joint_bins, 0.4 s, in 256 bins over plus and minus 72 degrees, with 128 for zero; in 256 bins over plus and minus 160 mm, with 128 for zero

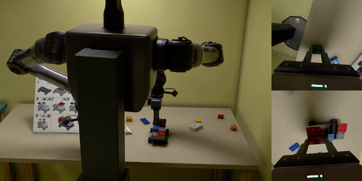R joints 78 25 -103 87 -71 -10 57, 466 -89 93, 0 0 -100, -100 -8 0, 57. L joints 53 58 -106 125 -57 -42 84, 227 195 31, 0 0 -100, 89 46 0, 29. Torso joints 813. Base. Camera -1080 -334 852, 91 21 -36, 22 -97 0

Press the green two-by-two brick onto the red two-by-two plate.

126 127 127 125 130 127 126 102 128 128 128 128 128 128 128 0 128 128 128 128
